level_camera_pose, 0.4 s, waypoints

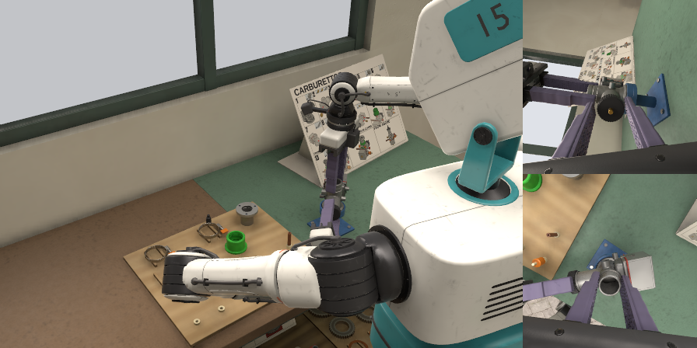R 188 772 1126, 0 100 0, 51 0 86, 34. L 177 812 1053, 18 0 98, 28 96 -5, 49. Base. Camera 914, 0 55 83, 100 -1 0
R547693531500600500551500586034 L544703513518500598528596495049 B500500500

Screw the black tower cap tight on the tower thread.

R547693531500600500551500586000 L544703513519499598589542483049
